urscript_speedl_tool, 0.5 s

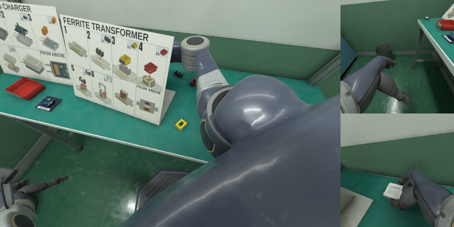R -336 415 653, -73 67 12, 16 1 99, 25, tips 16 18 124, 16 73 125, 6 44 69, -10 40 61, -21 40 55. L -408 456 36, -6 85 52, 99 0 12, 96, tips 15 12 123, 21 -106 124, 4 -106 125, -13 -107 122, -28 -104 102. Base. Head -42 57. Camera 438, 0 84 54, 100 0 0

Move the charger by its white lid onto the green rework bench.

speedl(in_tool([0.009, 0.000, -0.010, 0.00, 0.00, 0.00]), a=5) # right
rq_move(226) # right
set_thumb([0.000, 0.000, 0.000]) # right
set_index([0.000, 0.000, 0.000]) # right
set_middle([0.000, 0.000, -0.008]) # right
set_ring([0.000, 0.002, -0.008]) # right
set_little([-0.001, 0.000, -0.006]) # right
speedl(in_tool([0.000, 0.000, 0.000, 0.00, 0.00, 0.00]), a=5) # left
rq_move(0) # left
set_thumb([0.000, 0.000, 0.000]) # left
set_index([0.000, 0.000, 0.000]) # left
set_middle([0.000, 0.000, 0.000]) # left
set_ring([0.000, 0.000, 0.000]) # left
set_little([0.000, 0.000, 0.000]) # left
set_base([0.000, 0.000, 0.000])
set_head([0.00, 0.00])
